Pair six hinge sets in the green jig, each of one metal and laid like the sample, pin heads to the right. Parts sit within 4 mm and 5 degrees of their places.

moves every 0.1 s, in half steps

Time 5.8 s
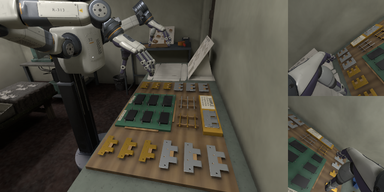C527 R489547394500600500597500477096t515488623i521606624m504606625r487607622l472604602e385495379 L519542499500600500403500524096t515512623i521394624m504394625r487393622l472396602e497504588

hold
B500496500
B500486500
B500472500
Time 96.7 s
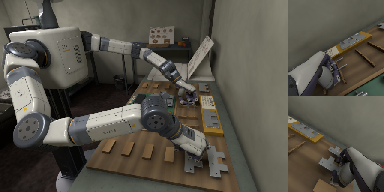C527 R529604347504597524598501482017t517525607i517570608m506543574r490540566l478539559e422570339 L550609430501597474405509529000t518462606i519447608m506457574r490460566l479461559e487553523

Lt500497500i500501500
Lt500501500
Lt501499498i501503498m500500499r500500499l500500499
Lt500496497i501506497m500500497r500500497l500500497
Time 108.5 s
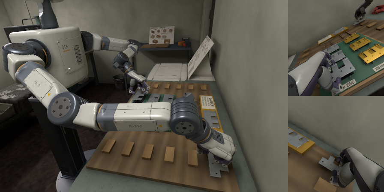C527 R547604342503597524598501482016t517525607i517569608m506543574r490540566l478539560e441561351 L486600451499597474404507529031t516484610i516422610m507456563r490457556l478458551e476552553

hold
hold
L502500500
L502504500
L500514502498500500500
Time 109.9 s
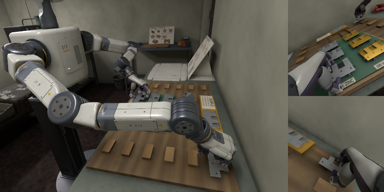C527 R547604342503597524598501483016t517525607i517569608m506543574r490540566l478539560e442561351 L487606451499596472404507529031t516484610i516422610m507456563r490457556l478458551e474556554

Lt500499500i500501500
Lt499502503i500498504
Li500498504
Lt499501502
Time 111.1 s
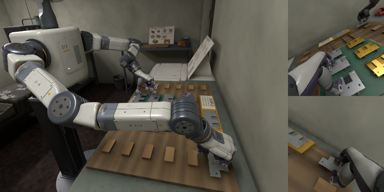C527 R547604342503597524598501483016t517525607i517569608m506543574r490540566l478539560e442561351 L497598448500596473405508529035t515487613i515418614m507456569r490460560l479460555e477550552

L610500467499500496500i500499500m499500505r500500503l500500503e520492468
L610502467499500496500t500501500r500500502l500500502e523490459
L610500467499500494500m500500502r500501503e522492457
L610500467499500494500r500500502e521496453
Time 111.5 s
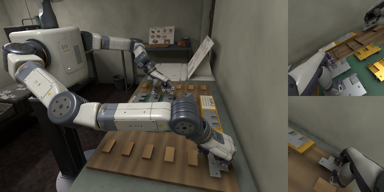C527 R547604342503597524598501483016t517525607i517569608m506543574r490540566l478539560e441561351 L521598440502596473405511529037t515489613i515418614m506457574r490460564l478460558e482548544

L612500466499500494500m500500501r500500502l501500501e522496447
L612502466e522494443
L610502467501500494500e520496437
L606504467e519498431
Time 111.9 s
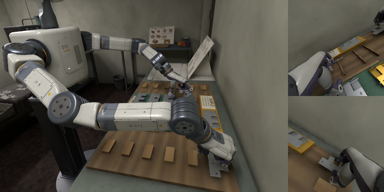C527 R547604342503597524598501483016t517525607i517569608m506543574r490540566l478539560e441561351 L543599433505596473405513529037t515489613i515418614m506456574r490460566l479460559e486547533

L602508468499500494500e516502428
L584516473e510506437
L554526483499500496500e505512454
L523528493
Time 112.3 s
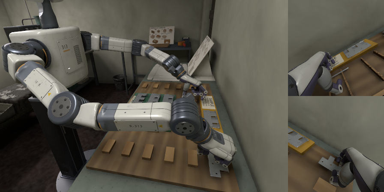C527 R547604342503597524598501483016t517525607i517569608m506543574r490540566l478539560e441560351 L557602428507596472406515530037t515489613i515418614m506456574r490460566l479460559e488548521

L506518499
hold
hold
R500500500
Lt501497496i501504494
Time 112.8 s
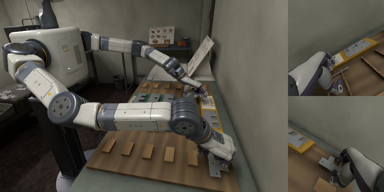C527 R547604342503597524598501483016t517525607i517569608m506543574r490540566l478539560e441561351 L558603428507596472406516529037t515489613i515418614m506456574r490460566l479460559e488549520

L500502500t502488493i502511494
L500504498i501511495
L500506498t501491496i501510498
L500508498t501491499i502513500
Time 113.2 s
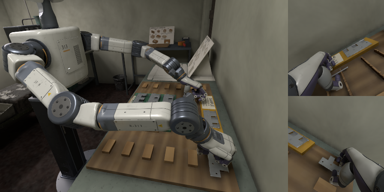C527 R547604342503597524598501483016t517525607i517569608m506543574r490540566l478539560e441561351 L558604428507596472406516529018t517477606i517431608m506456574r490460566l479460559e488550519

L500510500i502512500
L500512500t500494500i500505500
L500514500t500494500i500504500
L500516498t500494500i500502500
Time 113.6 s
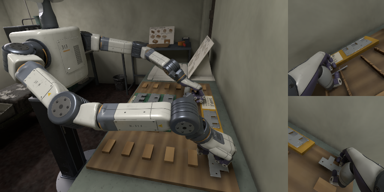C527 R547604342503597524598501483016t517525607i517569608m506543574r490540566l478539560e441561351 L558607428507596472406516529005t517468607i518440608m506456574r490460566l479460559e488551519

L500516500t500504499i501504498m500500499
L500514500t500503500i500501500m501500500
Lt500502499i500501499m501500500
L500504500t500496499i500502499m500500499r500500499
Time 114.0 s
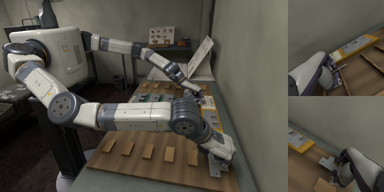C527 R547604342503597524598501483016t517525607i517569608m506543574r490540566l478539560e441561351 L558609428507596472406516529005t517469606i518442608m507457574r490460566l479460559e487552518

Lt500497500i500499500m499500500r500500501
Lt500499500i500499500
Lt500499500i500501500r500500499
Lt500496500i500504500r500499500
Li500504501r500499500
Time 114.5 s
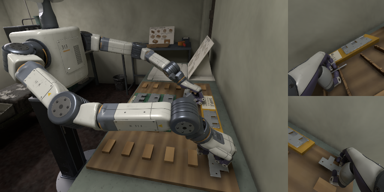C527 R547604342503597524598501483016t517525607i517569608m506543574r490540566l478539560e441561351 L558609428507596472406516529000t517465606i519444607m506457574r490460566l479460559e487552518

Lt500496501i500504501r500500501
Lt500497500i500505500
Ll500501500
Lt500496500i500501500
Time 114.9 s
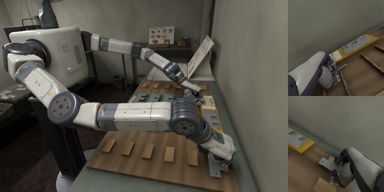C527 R547604342503597524598501483016t517525607i517569608m506543574r490540566l478539560e441561351 L558609428507596472406516529000t517462606i519447609m506457574r490460566l479461559e487552518

L498496500t500501500i500501499
L498484500t501499499i501504498r500500499
L496466501t500498497i501506496m500500497r500500497l501500498
L490444502t500497498i501504497
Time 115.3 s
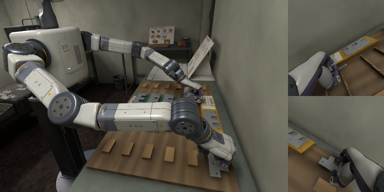C527 R547604342503597524598501483016t517525607i517569608m506543574r490540566l478539560e441561351 L557605428507596472406516529000t518463607i519448608m506457572r490460565l479461558e488551519

L469436506500500502500i500502499m500500497r500500497l501500497e504464530
L434450515m500500497r500500497e498470551
L407472522503500504500l500499498e491484561
L393490525503500504500i501503498r500499498e487498560
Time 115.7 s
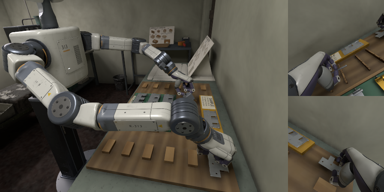C527 R547604342503597524598501483016t517525607i517569608m506543574r490540566l478539560e441561351 L544596431506596473405514529000t517463606i519448608m506457569r490460562l479461555e487546528

L391496525501500506500t501496498m500499498r500499498l500499499e484504556
L388502524501502506500t501495498i501504498m500499498l500499498e484504552
L387502526m500500497r500499498e483504548
L389502526501502504500t501495497i501505497m500500497r499499497l500499498e484504542
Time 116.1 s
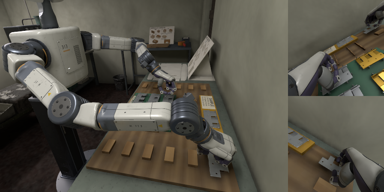C527 R547604342503597524598501483016t517525607i517569608m506543574r490540566l478539560e441561351 L524596436504596474405512530000t518462607i519448609m506456567r490459560l479460554e484547538

L389502526501500506500l500499498e484506536
L388502524m500499498r500499498e487506527
L392504523503502506500i500505497r500499498
L398508522
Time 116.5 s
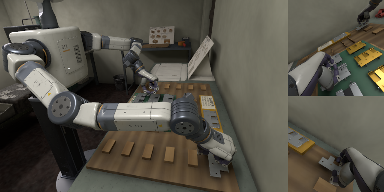C527 R547604342503597524598501483016t517525607i517569608m506543574r490540566l478539560e441561351 L500596442501597475405509530000t518463606i519448608m506455564r490458557l478459552e481548545

L416514518501502504500
L447526510501500504500
L476526505i501504498m500500499l500500499
L494516499t500497499i500502499m500500501r500500501l501500500
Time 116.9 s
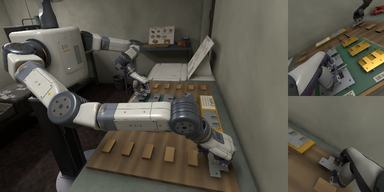C527 R547604342503597524598501483016t517525607i517569608m506543574r490540566l478539560e441561351 L491600444500597475405507530000t518462606i519448608m506455563r490457556l478458551e480552546

L500506500m500501502r500500502l500501502
Lm500501503r500501503
Lm500501503l500501502
L498500500
R500508500 L494514501
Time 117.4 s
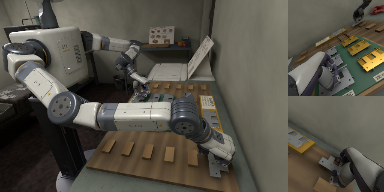C527 R547604342503597524598501483016t517525607i517569608m506543574r490540566l478539560e441561351 L491601444499597475405507530000t518462606i519448608m506457566r490459559l478460554e479552546

R500516500 L489530504e496510501
R500522500 L491534504
R502522500 L496526503
R500518500 L508514498
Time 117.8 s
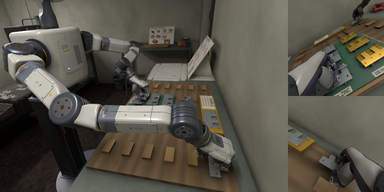C527 R547607342503597524598501483016t517525607i517569608m506543574r490540566l478539560e442562352 L489606444499597475405507530000t518462606i519448608m506457567r490459559l478460554e479555547

R500516500 L516506497
L515500495
hold
Ri500501500
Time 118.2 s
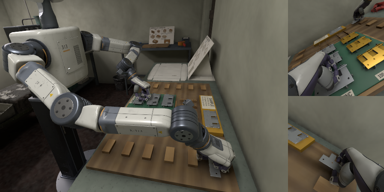C527 R547609342503597524598501483016t517525607i517569607m506543574r490540566l478539560e442562352 L491607444499597475405507530000t518462606i519448608m506457567r490459559l478460554e479555546

hold
hold
R500502500
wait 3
Rt500504500i500496501 Li500502499m500500501r500500501l500500501
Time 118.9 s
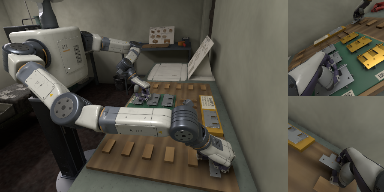C527 R547610342503597524598501483017t517525607i517569607m506543574r490540566l478539560e442562352 L491607444499597475405507530000t518462606i519448608m506457567r490459559l478460554e479555546

Rt500502499i500498500 Lt500499500i500501500
Rt500505498i500496499m500500497r500500498l501500498 Lt500501500i500499500m500500499r500500499l500500499
Rt501507497i501494497r500500497l501500497 Lt500504500i500497500m500500499r500500499l500500499
Rt501506498i501495498m500500497 Lt500506501i499494500
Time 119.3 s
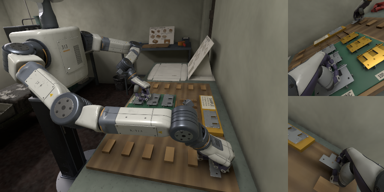C527 R547610342503597524598501483013t517527606i517567607m506543572r490540564l479539558e442562352 L491607444499597475405507530000t518463607i519447608m506457566r490459559l478460554e479555546

Rm500500497r500500497l501500497 Lt500505500i499492500m500500502r500500502l501501502
Rt500506498i501494498m500500497r500500497 Lt500501500m500500505r500500503l501502503
Rt500507498m500500497l500500498 Li500497499r500500504
Ri501493498m500500497r500500497l500500498 Lm500500505l500500502
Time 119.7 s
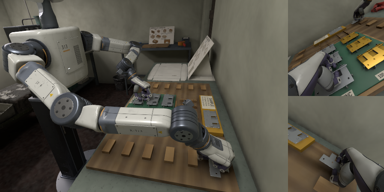C527 R547610342503597524598501483012t518528606i518567607m506543569r490540561l479539555e442562352 L491607444499597475405507530004t518467607i518439608m506457570r490459562l479462556e479555546

Rm500500497l500500498 Lm500500502r500500502l500500502
Rt500508497m500500497r500501497l500501498 Lm500500502r500500502
Rm500500497l500501498 Lm500499502l501500502
R500500500i501492497m500501498
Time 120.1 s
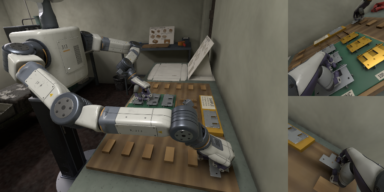C527 R547609342503597524598501483012t518528606i517567608m506543565r490541558l479540553e442562352 L491607444499597475405507530004t518466607i518439608m506457573r490459564l478462558e479555546

R500490500m500501498r500501499l500501499 L500492500r500501501
R498474502 L500482500
R494448509 L500466502r500501501
R486430523r499501499l500501499 L501452506
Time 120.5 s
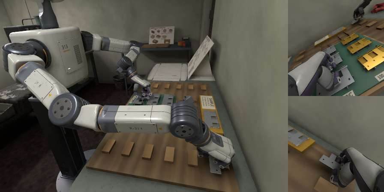C527 R547605343503597524598501483013t517528606i517567608m506544563r490542557l478541552e441562351 L491604444499597475405507530004t518466607i518439608m506456574r490460566l479461559e479553547

R468440553502502498500e460514461 L503442518
R449464585e443532460 L506442533
R435488606e440540465 L512450553
R435494608 L515462564
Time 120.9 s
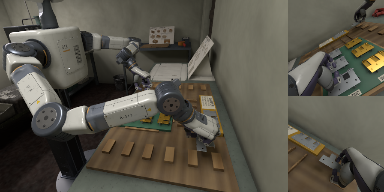C527 R538596357505597524598500481013t517528606i517567608m506544563r490542556l478542551e431566344 L493593450499597475405507530004t518466607i518439608m506456574r490460566l479461559e477547553

R436498610502498498500 L518472572e457464572
R436498610 L518476572
R435498608 L518478570
R435498608502500500500 L518478570
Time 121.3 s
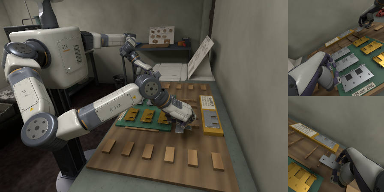C527 R526596378506597524598498482013t517528606i517567608m506544563r490542556l478542551e424573342 L496587464499597475405507530004t518466607i518439608m506456574r490460566l479461559e468540567

R437498608 L518478572
R437498608 L518478572
R436498610502498498500 L518478574
R435498608 L518478574
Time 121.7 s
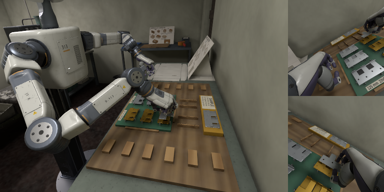C527 R513596400507597525598497482013t517528606i517567608m506544563r490542556l478542551e422578345 L500583478499597475405507531004t518466607i518439608m506456574r490460566l479461559e456536579

R437500608 L516478572
R437498606500500500500 L518478570
R437498606e521526547 L518478572
R437498606502500498500e524524552 L518478572
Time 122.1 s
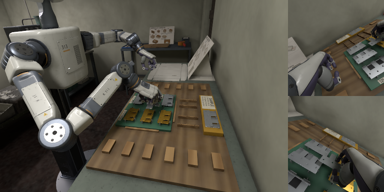C527 R501596421509596525598496482013t517528606i517567608m506544563r490542556l478542551e425584353 L504579492499597475405507530004t518466607i518439608m506456574r490460566l479461559e443533587

R437500608e526526560 L517486568
R435500608e528528570 L516494562
R439502604500500500500e525526575 L510508543
R445508592e520524570 L504518522
